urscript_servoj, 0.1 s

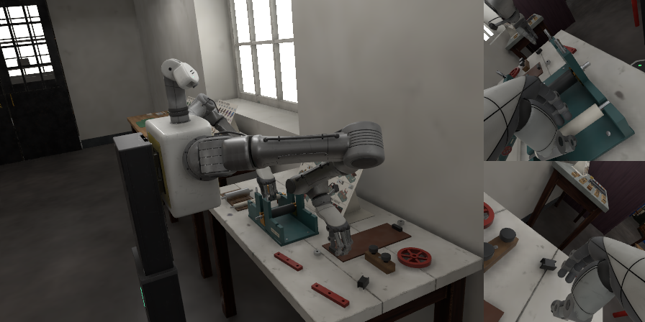R joints 83 55 -113 135 70 -95 -170, 453 -277 102, -2 0 -100, 2 -100 0, 38, tips 14 24 134, 25 78 136, 7 77 136, -11 78 132. L joints 71 78 -114 108 -38 28 82, 451 265 88, 1 0 -100, 3 100 0, 25, tips 15 -29 134, 24 -71 136, 7 -70 136, -11 -70 131. Torso joints 782. Base. Camera -208 -1206 794, 34 89 -31, 92 -39 -11
servoj([1.4473, 0.9605, -1.9766, 2.3605, 1.2244, -1.6540, -2.9669]) # right
rq_move(162) # right
set_thumb([0.014, 0.024, 0.134]) # right
set_index([0.025, 0.078, 0.136]) # right
set_middle([0.007, 0.077, 0.136]) # right
set_ring([-0.011, 0.078, 0.132]) # right
servoj([1.2460, 1.3584, -1.9851, 1.8806, -0.6657, 0.4873, 1.4389]) # left
rq_move(194) # left
set_thumb([0.015, -0.029, 0.134]) # left
set_index([0.024, -0.071, 0.136]) # left
set_middle([0.007, -0.070, 0.136]) # left
set_ring([-0.011, -0.070, 0.131]) # left
set_torso([0.782])
set_base([0.000, 0.000, 0.0000])

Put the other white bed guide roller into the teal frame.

servoj([1.4479, 0.9597, -1.9763, 2.3625, 1.2253, -1.6555, -2.9641]) # right
set_thumb([0.014, 0.023, 0.134]) # right
set_middle([0.007, 0.078, 0.135]) # right
servoj([1.2615, 1.4379, -1.9786, 1.9072, -0.6633, 0.5384, 1.4247]) # left
rq_move(172) # left
set_thumb([0.014, -0.025, 0.134]) # left
set_index([0.025, -0.076, 0.135]) # left
set_middle([0.007, -0.075, 0.135]) # left
set_ring([-0.011, -0.075, 0.131]) # left
set_base([0.000, 0.000, 0.0001])
